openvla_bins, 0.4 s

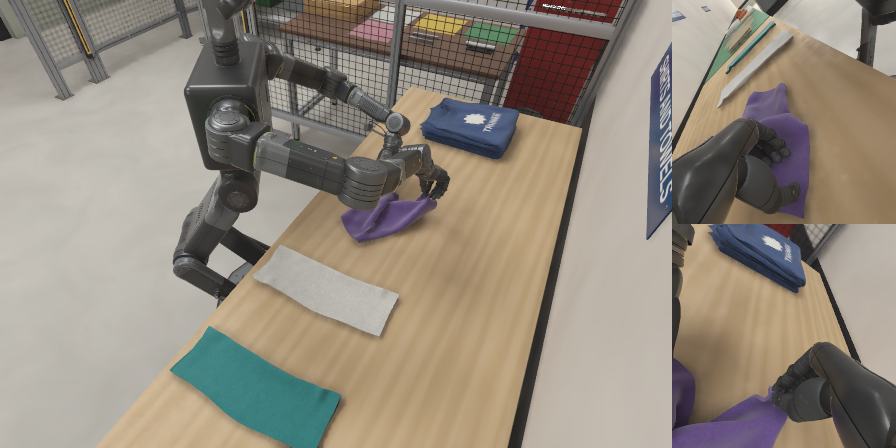R 297 -102 1309, 0 70 72, 81 -42 41, 0, tips 15 39 125, 22 51 126, 3 49 126, -13 47 122, -27 49 109. L 151 -133 1432, 1 73 68, 45 -61 65, 34, tips 15 -22 124, 21 -71 126, 4 -71 126, -13 -72 122, -28 -74 109. Base. Camera 1761, 0 -69 -72

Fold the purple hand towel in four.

128 128 128 128 128 128 0 128 128 128 128 128 128 128 128 128 128 128 128 128 128 128 128 129 129 128 128 128 90 128 128 128 128 128 128 128 128 128 128 128 128 128 128 128 128 128 128
